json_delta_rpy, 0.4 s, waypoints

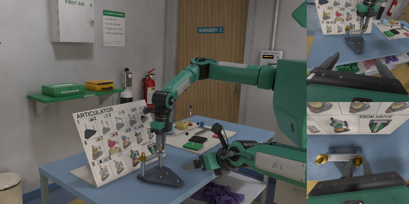R 620 -60 108, 0 -1 -100, -41 -91 1, 26. L 466 194 156, 50 -71 -50, -82 -57 -1, 110. Base. Camera 538 1056 540, 10 -97 -21, -99 -11 3

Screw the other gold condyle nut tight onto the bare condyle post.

{"right": {"position": {"x": -0.2, "y": -0.1, "z": -8.8}, "grip": 0.00}, "left": {"position": {"x": -0.2, "y": -0.2, "z": 0.1}}, "base": {"forward": -0.1, "left": -0.1, "turn_left": 0.0}}
